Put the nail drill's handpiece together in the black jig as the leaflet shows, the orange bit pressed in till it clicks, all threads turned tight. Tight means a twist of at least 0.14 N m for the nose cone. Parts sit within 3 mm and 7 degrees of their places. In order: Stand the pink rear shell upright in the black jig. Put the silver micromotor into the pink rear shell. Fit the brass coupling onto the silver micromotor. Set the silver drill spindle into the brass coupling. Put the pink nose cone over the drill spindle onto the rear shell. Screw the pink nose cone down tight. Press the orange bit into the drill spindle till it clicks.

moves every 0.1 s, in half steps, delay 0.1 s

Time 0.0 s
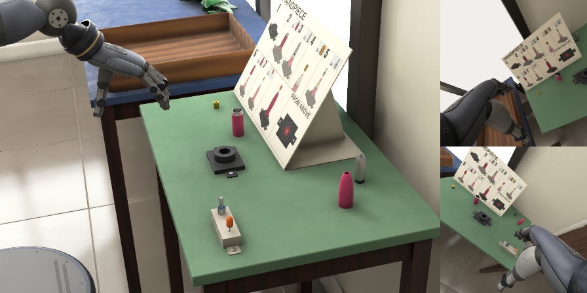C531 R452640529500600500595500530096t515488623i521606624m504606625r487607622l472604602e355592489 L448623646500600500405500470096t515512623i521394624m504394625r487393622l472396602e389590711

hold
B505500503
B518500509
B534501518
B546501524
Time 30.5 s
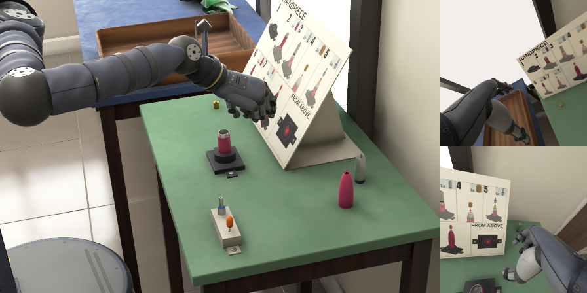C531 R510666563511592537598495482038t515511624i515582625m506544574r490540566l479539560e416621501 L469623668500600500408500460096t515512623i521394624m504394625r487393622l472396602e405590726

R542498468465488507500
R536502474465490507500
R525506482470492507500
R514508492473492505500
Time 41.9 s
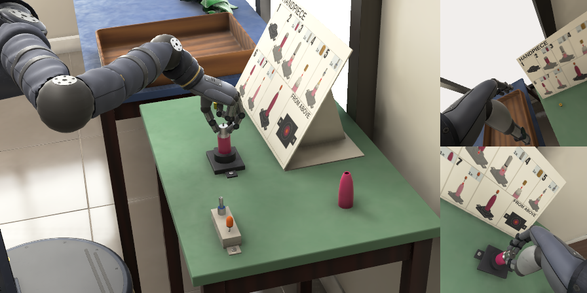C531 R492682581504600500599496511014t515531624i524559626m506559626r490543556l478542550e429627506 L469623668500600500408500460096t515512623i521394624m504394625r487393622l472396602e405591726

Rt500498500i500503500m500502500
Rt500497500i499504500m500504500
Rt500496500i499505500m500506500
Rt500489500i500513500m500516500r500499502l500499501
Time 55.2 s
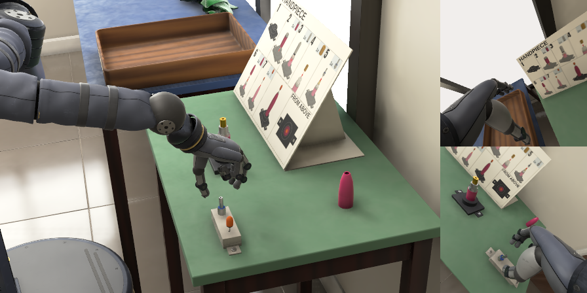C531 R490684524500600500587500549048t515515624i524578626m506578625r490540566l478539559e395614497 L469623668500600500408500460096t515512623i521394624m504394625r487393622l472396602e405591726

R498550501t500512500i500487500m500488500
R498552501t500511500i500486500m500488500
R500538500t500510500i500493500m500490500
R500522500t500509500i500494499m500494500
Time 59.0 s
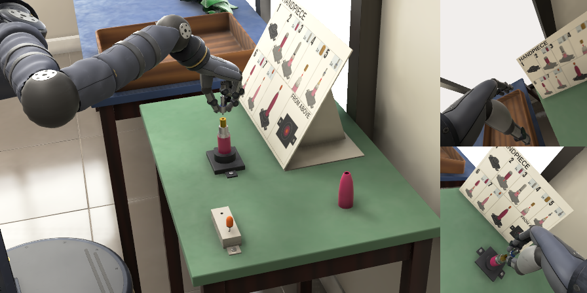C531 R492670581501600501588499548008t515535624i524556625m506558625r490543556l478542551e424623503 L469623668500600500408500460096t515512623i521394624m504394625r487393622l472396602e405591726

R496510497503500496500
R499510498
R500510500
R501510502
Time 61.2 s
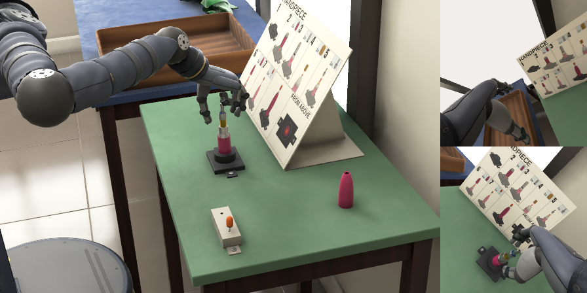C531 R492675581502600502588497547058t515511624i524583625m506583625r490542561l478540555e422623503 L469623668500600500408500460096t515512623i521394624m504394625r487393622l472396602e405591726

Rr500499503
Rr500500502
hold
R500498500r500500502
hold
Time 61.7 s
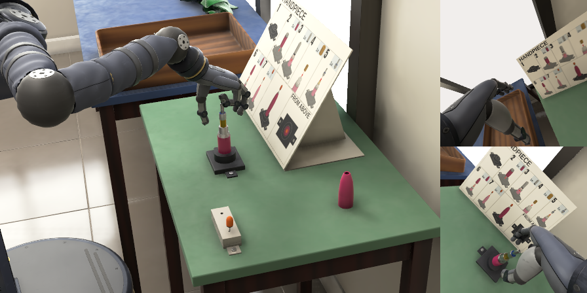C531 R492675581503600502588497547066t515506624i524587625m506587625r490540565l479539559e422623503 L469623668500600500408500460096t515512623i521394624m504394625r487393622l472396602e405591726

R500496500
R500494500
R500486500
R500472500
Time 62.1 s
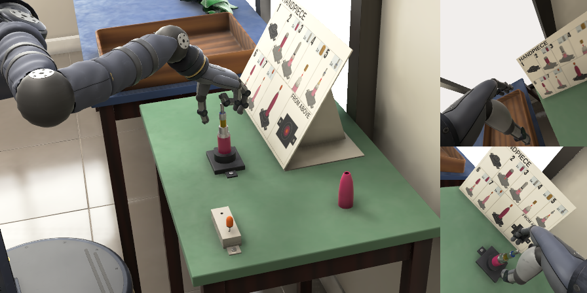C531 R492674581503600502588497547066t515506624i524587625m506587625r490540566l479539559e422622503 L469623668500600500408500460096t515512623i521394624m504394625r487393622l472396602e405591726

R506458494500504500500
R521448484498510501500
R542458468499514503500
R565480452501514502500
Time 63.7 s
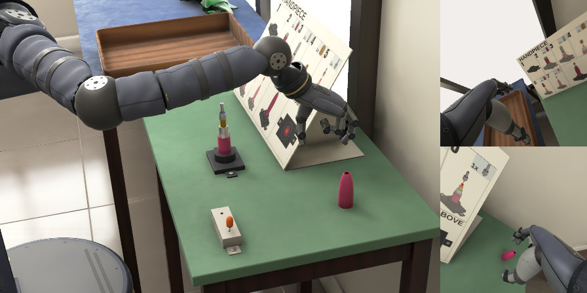C531 R544672541500600501599500512066t515506624i524587625m507587625r490540566l479539559e443633517 L469623668500600500408500460096t515512623i521394624m504394625r487393622l472396602e405591726

R536532474497514499500
R518526488497512499500
R507516496499508498500
hold
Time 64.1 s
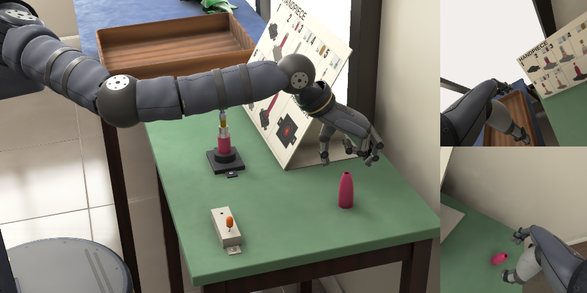C531 R553679535499600500600501503066t515506624i524587625m507587625r490540566l479539559e450636524 L469623668500600500408500460096t515512623i521394624m504394625r487393622l472396602e405591726

hold
hold
hold
R498500501500502500500
hold
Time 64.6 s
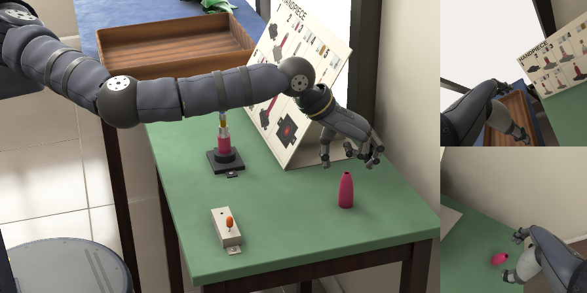C531 R553680535500600500600500501066t515506624i524587625m507587625r490540566l479539559e450636523 L469623668500600500408500460096t515512623i521394624m504394625r487393622l472396602e405591726

hold
hold
R500512500t500510500i499491500m500492500
R501528502t500514500i499487500m500488500
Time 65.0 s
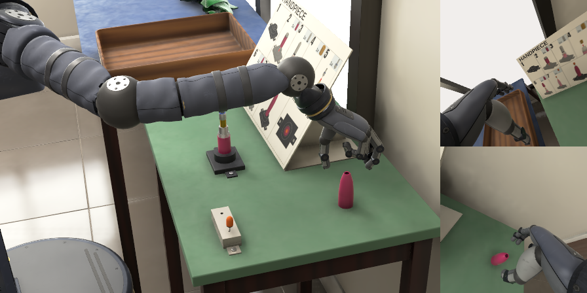C531 R553680535500600500600500500066t515507624i524587625m507587625r490540566l479539559e449636523 L469623668500600500408500460096t515512623i521394624m504394625r487393622l472396602e405591726

R501544502t500513500i500488500m500488500
R500554500t500510500i500488500m500488500
R500552500t500509500i500488500m500488500
R500542500t500508500i500490500m500489500
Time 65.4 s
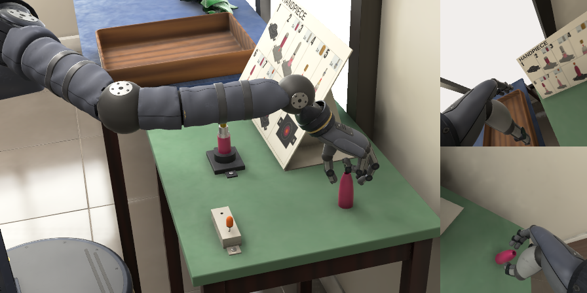C531 R553691535500600500600500500034t515522624i524571625m507572625r490540566l479539559e449639524 L469623668500600500408500460096t515512623i521394624m504394625r487393622l472396602e405591726

R498526501t500508500i500495500m500495500
R498514501t500499500i500498500m500497500
R500508500t501503499i499497499m500497499r500501499
Rt501510497i499493498m500494497r500500497l500501498
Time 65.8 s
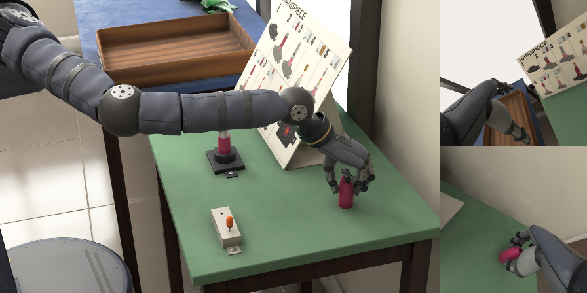C531 R553695535500600500600500500024t515526624i524565626m506565626r490540566l479539559e449641525 L469623668500600500408500460096t515512623i521394624m504394625r487393622l472396602e405591726

Rt502517495i499492497m499492496l501500497
Ri499493498r500500497l501500497
Rt501517496i499492498m500493498r500500497l501501498
Rt501516496r500500497l500500498
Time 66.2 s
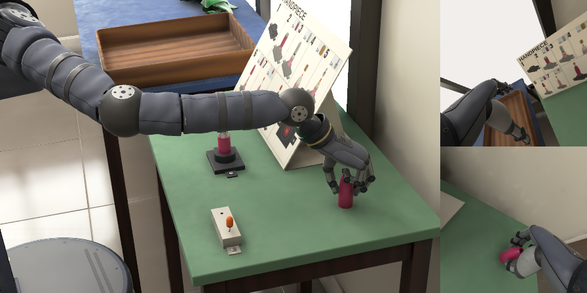C531 R553696535500600500600500500022t515527624i524563625m506564625r490540563l479539556e450642525 L469623668500600500408500460096t515512623i521394624m504394625r487393622l472396602e405591726

R500500500498498501500r500500497l500500498
R500488500498494501500
R498474501500486500500m499492497r500500497l500501498
R490448507502476499500
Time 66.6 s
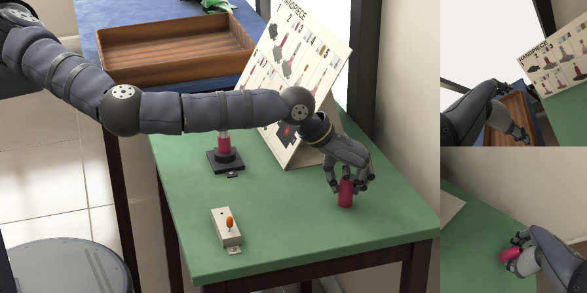C531 R553694535500600499600500504022t515527624i524563625m507564625r490540560l479539554e450641525 L470623668500600500408500460096t515512623i521394624m504394625r487393622l472396602e405591726

R479428516500466500500e487470480
R460420528500462500500r500501499l500501498
R446420538500462500500
R435428548501462502500
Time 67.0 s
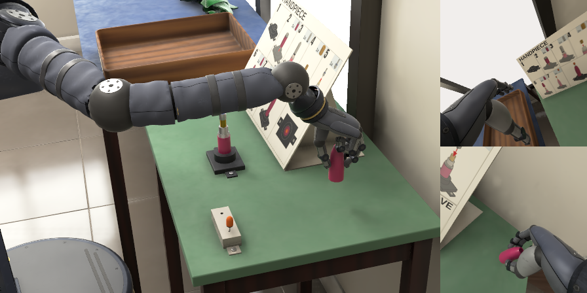C531 R547679540500600499596500529022t515527624i524563625m506564625r491540558l479541552e447636520 L469623668500600500408500460096t515512623i521394624m504394625r487393622l472396602e405591726

R427436555501462502500r499501499l500501500
R423444559501462502500
R421450560501462502500
R419456561501462502500r500502499
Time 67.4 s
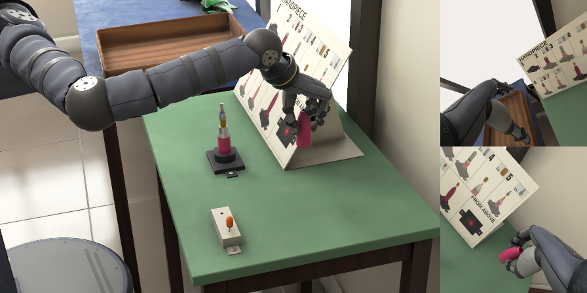C531 R531666551500600499584500555022t515527624i524563625m506564625r490541557l478542551e439631513 L469623668500600500408500460096t515512623i521394624m504394625r487393622l472396602e405591726

R418462562501462502500
R416466563501462502500
R414468564503462501500
R414472564501462502500
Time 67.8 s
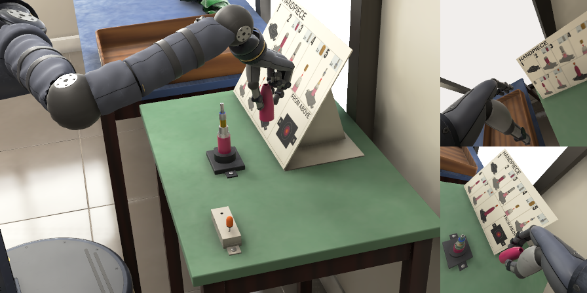C531 R513658565500600499565500576022t515527624i524563625m506564625r490543556l478542551e432627508 L469623668500600500408500460096t515512623i521394624m504394625r487393622l472396602e405591726

R416478563501462502500
R426486557501462502500
R440494548501464502500
R460502531501468502500
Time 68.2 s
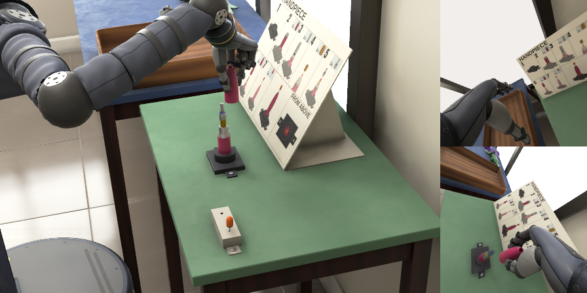C531 R496654577501600499541501591022t515527624i524563625m506564625r490543556l478542551e429626506 L469623668500600500408500460096t515512623i521394624m504394625r487393622l472396602e405591726

R479508516501468502500
R492506506501456502500
R499502503501438502500
R501500502501422502500e558522541
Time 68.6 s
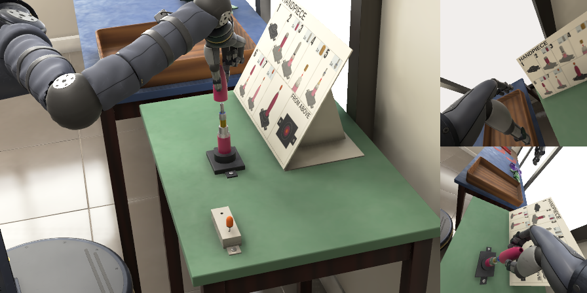C531 R491655580500600499511501599022t515527624i524563625m506564625r490543556l478542551e432627508 L469623668500600500408500460096t515512623i521394624m504394625r487393622l472396602e405591726

R501500502500410500500
R501500502500406500500
R498500501500408500500
R500500500500426500500e552502554
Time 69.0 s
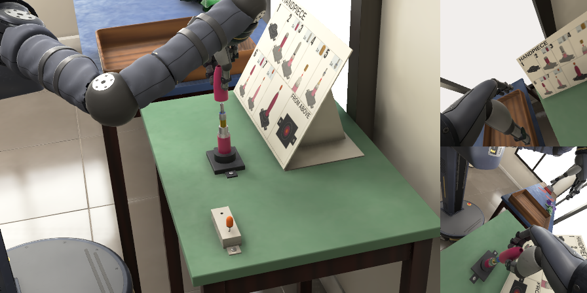C531 R492655581500600500446500584022t515527624i524563625m506564625r490543556l478542551e446633519 L469623668500600500408500460096t515512623i521394624m504394625r487393622l472396602e405590726

R500500500497444499500e532486535
R500498500497450499500e520460521
R498498501500452500500i498491497e516440517 Le498498501
R500498500500454500500e513430516 Le498498501
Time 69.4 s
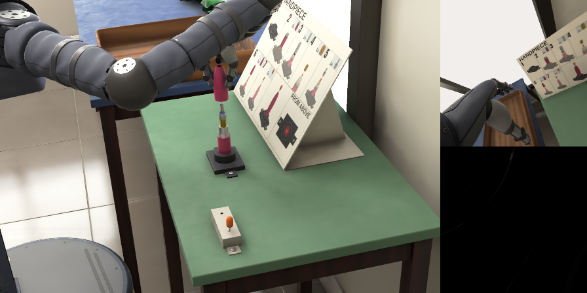C531 R492655581500600500415500553022t515527624i524563625m506564625r490543556l478542551e454629528 L469623668500600500408500460096t515512623i521394624m504394625r487393622l472396602e405591726

R500500500498454501500e511428521
R500500500498454501500e508430523
R500502500500452500500e508434528
R499502498500440500500e505424536
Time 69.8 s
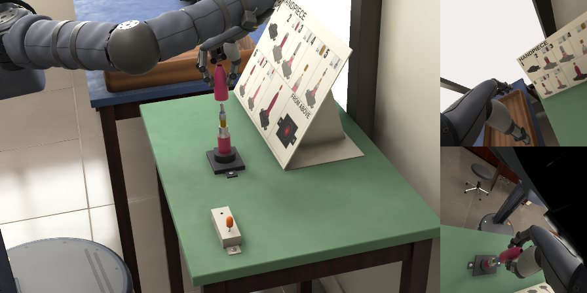C531 R492655581500600500402500520022t515527624i524563625m506564625r490543556l478542551e456614532 L469623668500600500408500460096t515512623i521394624m504394625r487393622l472396602e405590726

R499500498500428500500e506422545
R498498501500430500500e502434542
R498500501498440501500e502456533
R499500498498460501500
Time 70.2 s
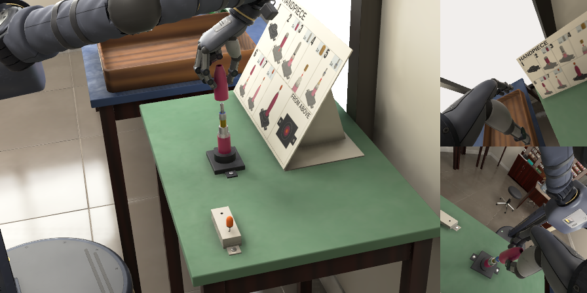C531 R492655581500600500404500471022t515527624i524563625m506564625r490543556l478542551e457599540 L469623668500600500408500460096t515512623i521394624m504394625r487393622l472396602e405590726

R501500497500482500500e499490507
hold
hold
hold
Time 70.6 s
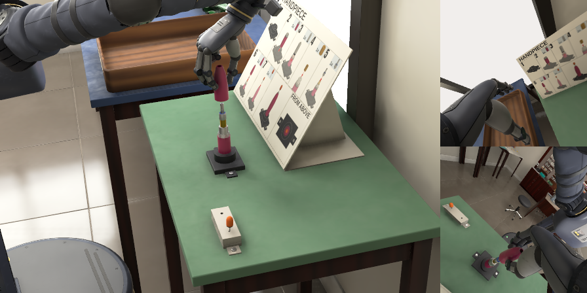C531 R492655580500600500409500458022t515527624i524563625m506564625r490543556l478542551e457596543 L469623668500600500408500460096t515512623i521394624m504394625r487393622l472396602e405590726

hold
hold
R498504501
R498510501
R498512501
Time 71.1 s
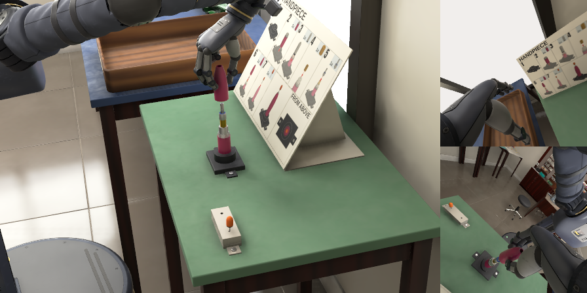C531 R492655581500600499409500459022t515527624i524563625m506564625r490543556l478542551e457596543 L469623668500600500408500460096t515512623i521394624m504394625r487393622l472396602e405590726

R498510501
R500516500
R500524500
R500540500
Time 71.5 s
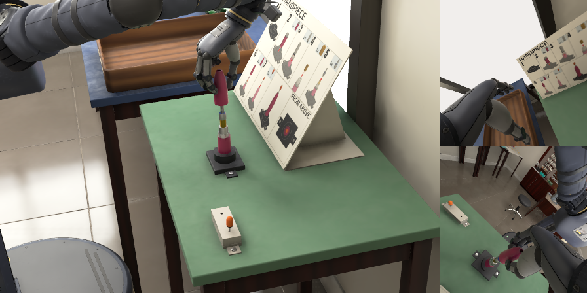C531 R491658581500600499409500459022t515527624i524563625m506564625r490543556l478542551e458597543 L469623668500600500408500460096t515512623i521394624m504394625r487393622l472396602e405590726

R500552500
R500556500
R500550500
R498536501
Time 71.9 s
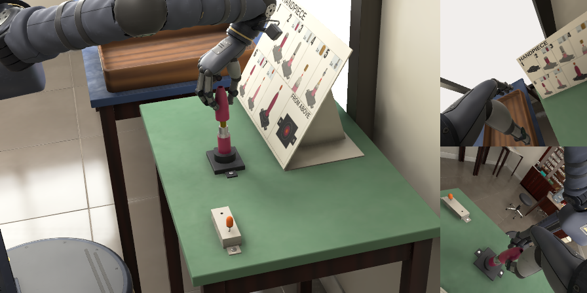C531 R492669581500600499409499459022t515527624i524563625m506564625r490543556l478542551e460602543 L469623668500600500408500460096t515512623i521394624m504394625r487393622l472396602e405590726

R498522501503500501500
R500514500
R500512500500500500500
R500512500
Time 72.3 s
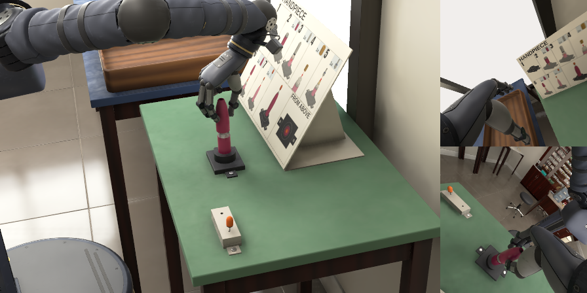C531 R491675581499600500409499459022t515527624i524563625m506564625r490543556l478542551e461605543 L469623668500600500408500460096t515512623i521394624m504394625r487393622l472396602e405590726

R498510501
R498506501
Rm501493498
hold
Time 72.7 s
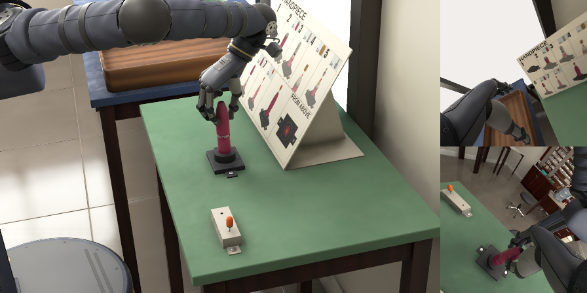C531 R491676581500600500409500459022t515527624i524563625m506563625r490543556l478542551e461605543 L469623668500600500408500460096t515512623i521394624m504394625r487393622l472396602e405590726

hold
R500506500500516500500
R500506500500536500500
R500506500500566500500
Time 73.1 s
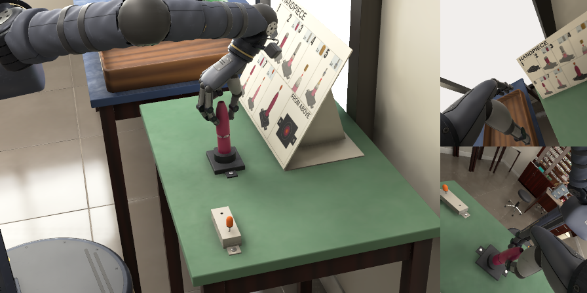C531 R491676581500600500406500466022t514527624i524563625m507564625r490543556l478542551e461606543 L469623668500600500408500460096t515512623i521394624m504394625r487393622l472396602e405590726

R500506500500592500500e482532453
R500506500501604502500
R499506498501606502500
R500506500500606500500
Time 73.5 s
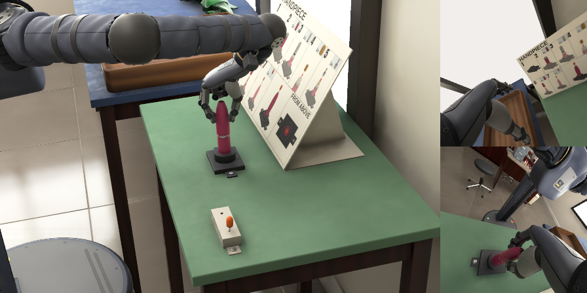C531 R491676581500600500405500532022t514527624i524563625m507564625r490543556l478542551e457611534 L469623668500600500408500460096t515512623i521394624m504394625r487393622l472396602e405590726

R500506500502606499500t504516496
R500506500502606499500
R500506500501606502500
R500506500501606502500
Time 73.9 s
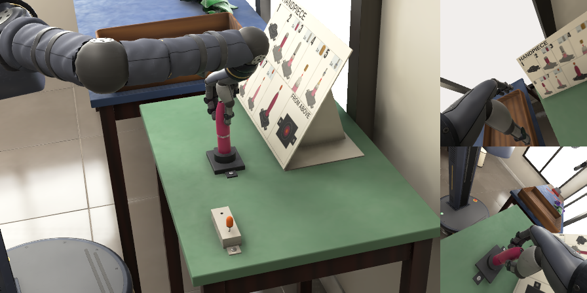C531 R491676581501600500456500590022t514527624i524563625m507564625r490543556l478542551e445616518 L469623668500600500408500460096t515512623i521394624m504394625r487393622l472396602e405590726

R500506500500604500500
R500506500502598499500
R500506500503592501500
R500506500503588501500
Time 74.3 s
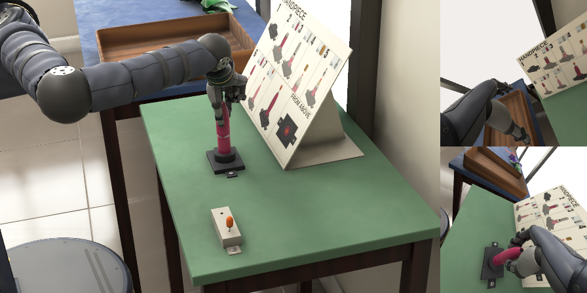C531 R492677581501600500529500596022t514527624i524563625m507564625r490543556l478542551e429623506 L469623668500600500408500460096t515512623i521394624m504394625r487393622l472396602e405590726

R500506500500584500500
R500506500500582500500
R500506500500584500500t505517495
R500506500500584500500
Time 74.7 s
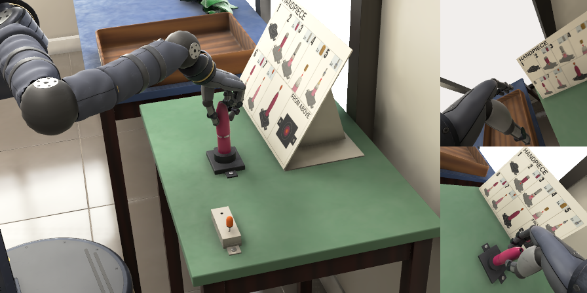C531 R492677581501600500579499561022t514527624i524563625m507564625r490543556l478542551e423627503 L469623668500600500408500460096t515512623i521394624m504394625r487393622l472396602e405590726

R500506500500588500500
R500506500501592502500
R500506500501596502500e573464547
R500506500498602501500
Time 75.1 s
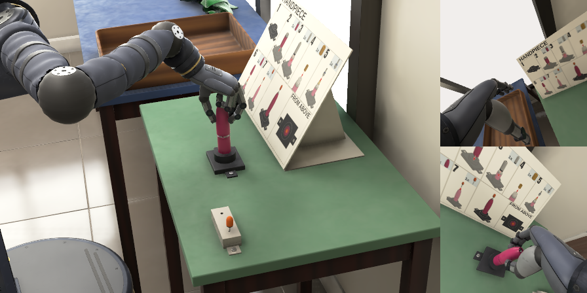C531 R492677581501600501600500499022t515527624i524563625m507564625r490543556l478542551e430624507 L469623668500600500408500460096t515512623i521394624m504394625r487393622l472396602e405590726

R500506500498606501500e592452578
R500506500498606501500
R500506500498606501500e573466581
R499506498498606501500
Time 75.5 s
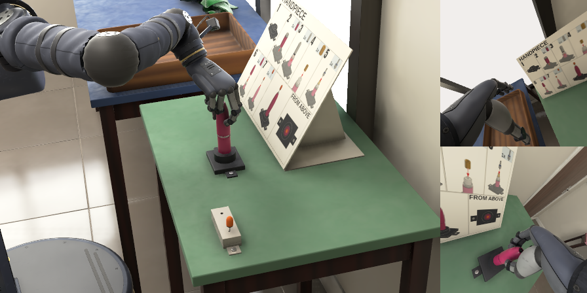C531 R492677581501600500570499429022t515527624i524563625m507564625r490543556l478542551e448615521 L469623668500600500408500460096t515512623i521394624m504394625r487393622l472396602e405590726

R499506498498600501500e547486568
R498506501501584502500
R498506501501560502500e520494533
R500506500499530503500
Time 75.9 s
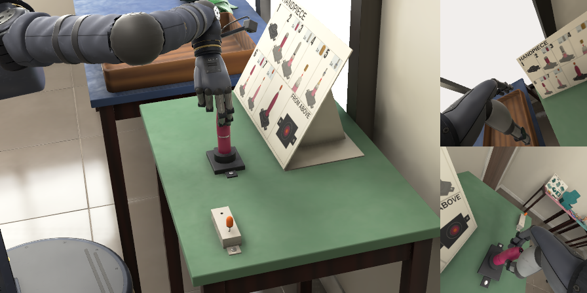C531 R492677581500600500511500401022t516527624i524563625m507564625r490543556l478542551e458611535 L469623668500600500408500460096t515512623i521394624m504394625r487393622l472396602e405590726

hold
R500506500500502500500
hold
hold
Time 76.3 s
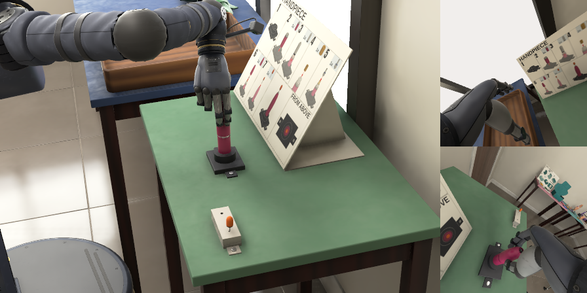C531 R492677581500600499503499400022t516527624i524563625m507564625r490543556l478542551e459610537 L469623668500600500408500460096t515512623i521394624m504394625r487393622l472396602e405590726

R502500499
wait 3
R500500500
Rt502516496
hold
hold
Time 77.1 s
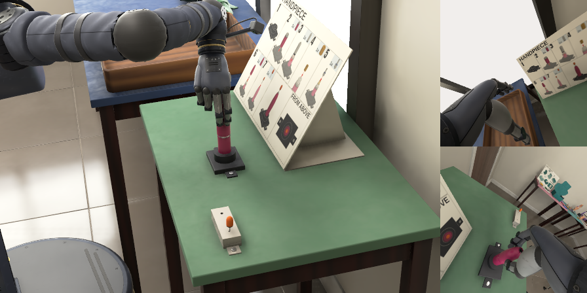C531 R492677581500600499503499400022t516527624i524563625m507564625r490543556l478542551e459610537 L469623668500600500408500460096t515512623i521394624m504394625r487393622l472396602e405590726

R500504500500498500500t502513497i498493498m499494498
R499506503t501505499i499497499m500498499
R499506503500494500500t500499500i500501500m500501500
R500506500500484500500t500498500i500502500m501502500
R502506499500462500500t500497500i500503500m500503500
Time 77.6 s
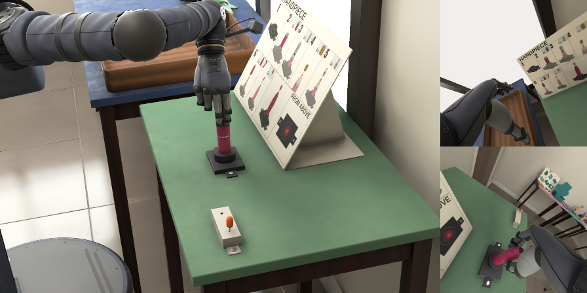C531 R492677581500600499505499400024t516526624i524564625m507564625r490543556l478542551e459610537 L469622668500600500408500460096t515512623i521394624m504394625r487393622l472396602e405590726

R500502500500440500500t500496500i500504500m500504500
R500500500500420500500
R500498500500404500500t500499500i500503500m500503500e455504440
R499498503500398500500t500501500i500502500m500503500r500500503l500500503
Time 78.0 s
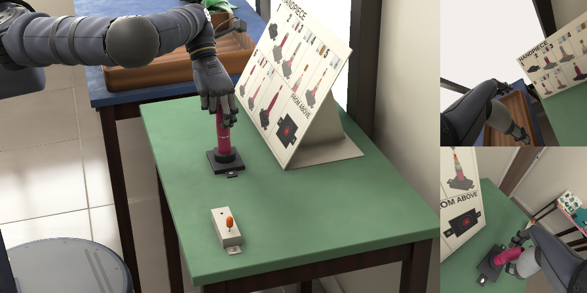C531 R492678581500600499546499411032t516522624i524568625m507569625r490543556l478542551e455612530 L469623668500600500408500460096t515512623i521394624m504394625r487393622l472396602e405590726

R499500503500398500500r500499504l501498505
R500500500502398499500i500501500r500498507l500499503
R500500500502398499500t499500500m499500500r500499504l501498504
R498498501502402499500r500500503l500499504
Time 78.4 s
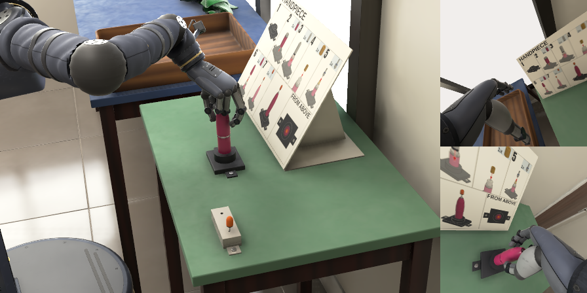C531 R492678581500600500595500468034t516523624i524570625m507572625r490542561l478540555e440617514 L469623668500600500408500460096t515512623i521394624m504394625r487393622l472396602e405590726

R498498501500406500500r500500502l501499503
R500500500500410500500r500500502l500500502
R502500499502416499500
R502500499502420499500r500499501
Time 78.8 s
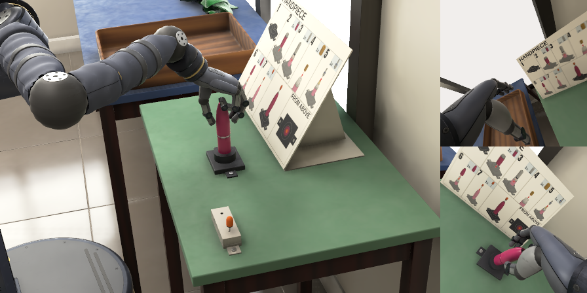C531 R492677582500600499592500539034t515522624i524571625m506571625r490541564l479539559e425626504 L469623668500600500408500460096t515512623i521394624m504394625r487393622l472396602e405590726

R500500500502420499500r500499501
R500500500500420500500
R500498500500418500500
R500500500500414500500
